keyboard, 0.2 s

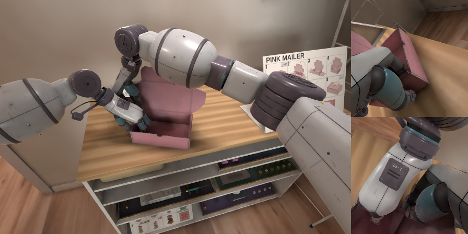R -151 412 534, 38 92 2, -92 38 8, 0, tips 17 52 153, 30 60 154, 6 64 154. L -159 484 477, 2 98 21, -100 0 8, 6, tips 22 -51 151, 30 -76 153, 6 -78 153. Base. Head 0 41. Camera 511, 0 66 76, 100 0 0

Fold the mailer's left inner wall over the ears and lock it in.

R> thumb -1 -8 2 index 1 5 2 middle 0 2 0 L> r1 s3 x6 index 0 1 0
